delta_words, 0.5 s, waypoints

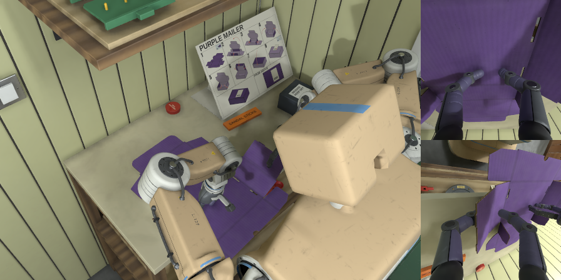R 204 982 796, -42 87 -24, -58 -46 -67, 26, tips 0 -21 146, 0 21 146. L -14 1034 661, -15 98 14, -70 0 -71, 26, tips 0 22 146, 0 -21 146. Base. Camera 1053, 0 74 67, 100 0 0

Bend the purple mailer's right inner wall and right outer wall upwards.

R left 62 up 49 near 21 tipaway 0 close 1t500501500i500501501 L down 8 near 1 tipaway 0 open 1t500499501i500498502 B500500500
